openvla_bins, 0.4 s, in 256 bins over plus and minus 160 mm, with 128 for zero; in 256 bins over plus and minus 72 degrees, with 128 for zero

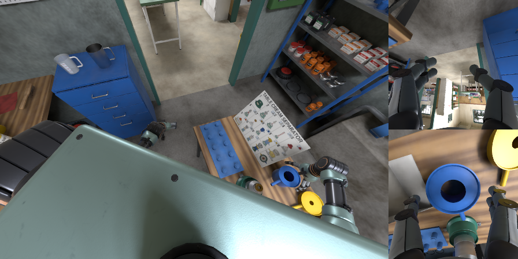R 569 263 743, 0 46 89, 14 88 -46, 126, tips 0 -75 146, 12 74 147, -12 74 146. L -176 -38 880, 7 -17 98, -99 -10 5, 63, tips 0 41 146, 12 -39 147, -12 -39 147. Base. Camera 904, 0 -45 -89

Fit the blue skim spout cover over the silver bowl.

126 134 141 128 128 128 247 128 131 129 128 126 129 128 125 129 128 128 128 128 128 128 128 128 128 128 128 128 128 128 128 128 128 128 128
